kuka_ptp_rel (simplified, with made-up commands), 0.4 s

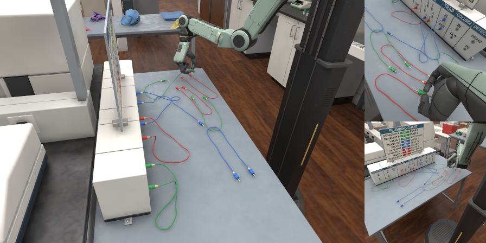R joints 49 21 79 16 -108 -67, 402 -320 93, -47 1 -88, 79 44 -42, 0, tips 23 42 129, 25 67 131, 8 54 76, -14 51 68. Torso joints 822. Base. Camera 685 953 680, -15 -80 -58, -98 18 0

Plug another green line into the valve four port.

PTP_REL {A1 -6.08, A2 -9.81, A3 20.49, A4 -9.76, A5 3.18, A6 29.52}
GRIP(0.2)
